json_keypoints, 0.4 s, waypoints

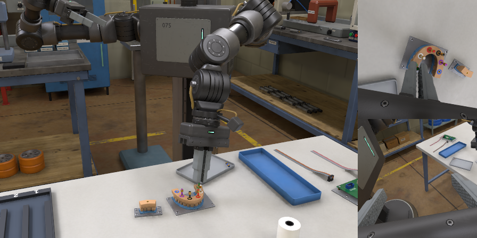R 378 -227 340, -8 90 -42, 99 13 10, 110. L 762 221 53, 34 -1 -94, 67 -70 25, 5. Camera 1464 377 480, -89 -26 -37, -28 96 0
{"right": {"points": [387.4, -335.5, 389.8, 314.1, -235.5, 332.8, 442.3, -218.4, 346.3]}, "left": {"points": [720.6, 222.7, 166.2, 770.1, 212.2, 56.7, 753.2, 230.1, 50.2]}}

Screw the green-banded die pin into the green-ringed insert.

{"right": {"points": [387.9, -335.0, 389.9, 314.5, -235.0, 332.9, 442.7, -217.9, 346.3]}, "left": {"points": [720.2, 222.9, 165.1, 773.9, 205.6, 57.3, 749.6, 236.4, 47.8]}}
